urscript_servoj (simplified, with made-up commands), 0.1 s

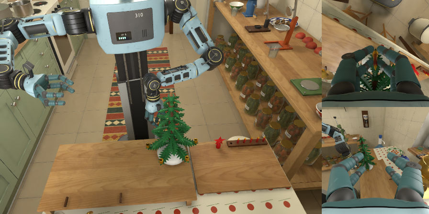R joints 103 106 -112 114 163 -55 -1, 419 -293 478, 42 89 -20, 91 -43 0, 50, tips 19 -33 131, 19 33 131, -19 33 131, -19 -33 131. L joints 48 27 -88 110 40 -87 13, 355 37 168, 16 2 -99, -32 95 -4, 5, tips 19 11 131, 19 -10 131, -19 -11 131, -19 11 132. Torso joints 849. Base. Camera 1089 -117 948, -72 18 -67, 26 97 -2
right: servoj([1.7918, 1.8478, -1.9485, 1.9902, 2.8535, -0.9587, -0.0093])
right: rq_move(141)
right: set_thumb([0.019, -0.033, 0.131])
right: set_index([0.019, 0.033, 0.131])
right: set_middle([-0.019, 0.033, 0.131])
right: set_ring([-0.019, -0.033, 0.131])
left: servoj([0.8458, 0.4670, -1.5300, 1.9272, 0.7005, -1.5234, 0.2293])
left: rq_move(243)
left: set_thumb([0.019, 0.011, 0.131])
left: set_index([0.019, -0.010, 0.131])
left: set_middle([-0.019, -0.011, 0.131])
left: set_ring([-0.019, 0.011, 0.132])
set_torso([0.849])
set_base([0.000, 0.000, 0.0000])

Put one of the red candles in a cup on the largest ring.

right: servoj([1.7918, 1.8469, -1.9488, 1.9898, 2.8538, -0.9584, -0.0094])
right: set_middle([-0.019, 0.032, 0.131])
left: servoj([0.8410, 0.4649, -1.5334, 1.9191, 0.6947, -1.5157, 0.2279])
left: rq_move(242)
left: set_index([0.019, -0.011, 0.132])
left: set_middle([-0.019, -0.005, 0.129])
left: set_ring([-0.019, 0.005, 0.129])
set_base([0.000, 0.000, -0.0001])
